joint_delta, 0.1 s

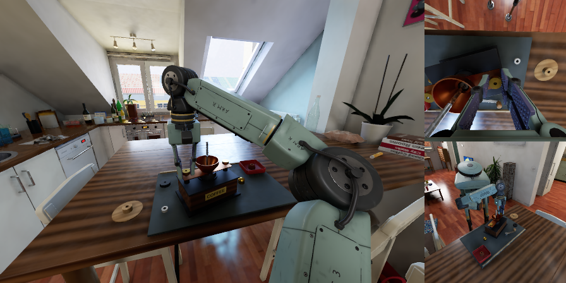R joints 31 123 -61 90 -53 113 -133, 599 183 132, 1 1 -100, -48 88 1, 23. Torso joints 600. Base. Head 13 19. Camera 247 21 352, 92 21 -32, 22 -97 0

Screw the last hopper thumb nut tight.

R498509490498507495772496 T501 B500500500
